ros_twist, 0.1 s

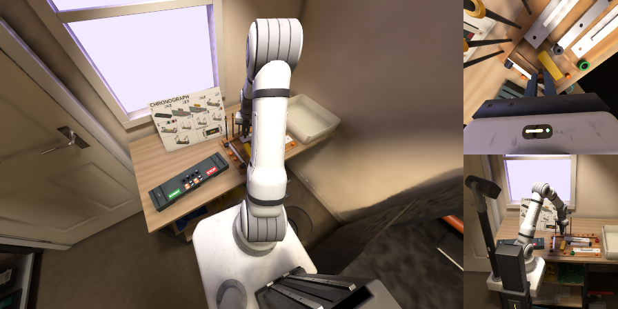R 517 -184 155, 0 -1 -100, -56 -83 1, 13. Base. Head -23 54. Camera -9 122 776, 54 -23 -81, -39 -92 0

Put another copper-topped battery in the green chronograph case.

twist: {linear: {x: -0.083, y: 0.219, z: -0.001}, angular: {x: 0.00, y: 0.00, z: 0.00}}
gripper: {position: 0.000}
cmd_vel: {linear: {x: 0.000, y: 0.000}, angular: {z: 0.00}}
head: {pan: 0.00, tilt: 0.00}
